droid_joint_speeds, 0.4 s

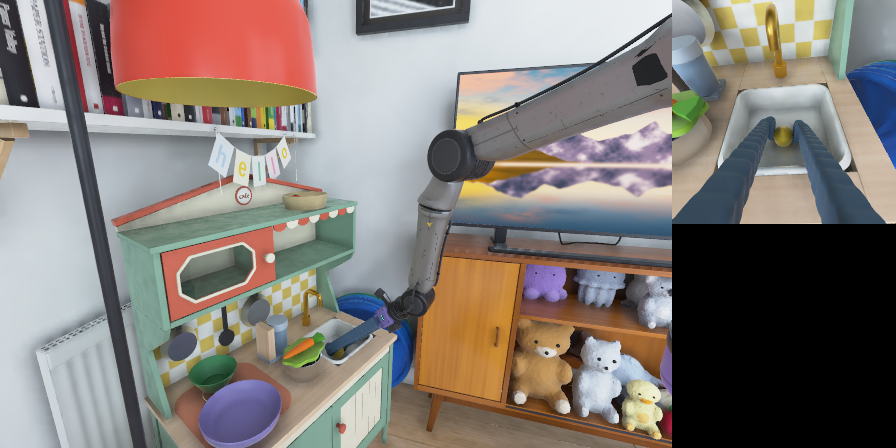R joints 85 105 67 155 39 19, 227 -908 482, 33 -64 -69, -94 -29 -17, 39. Torso joints 350. Camera 698 12 1209, -44 -87 -24, -89 45 -1

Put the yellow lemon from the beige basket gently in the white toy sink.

[0.00, 0.00, -0.01, 0.01, 0.00, -0.01, 0.70, 0.000]
